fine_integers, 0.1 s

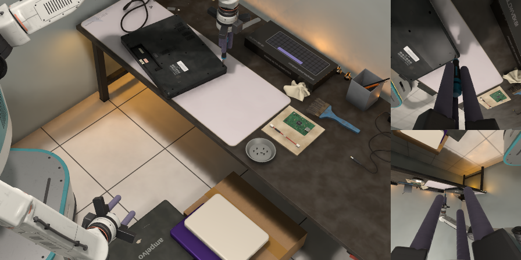R 472 -185 160, 22 79 -57, -70 -28 -66, 48. L 761 485 127, 0 0 -100, 96 30 0, 17. Camera 648 -1043 1582, 1 62 -78, 100 2 3
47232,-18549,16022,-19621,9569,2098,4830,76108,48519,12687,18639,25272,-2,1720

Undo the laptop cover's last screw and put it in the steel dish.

47252,-18540,16019,-19625,9568,2096,4830,76083,48499,12359,13411,28421,11,27
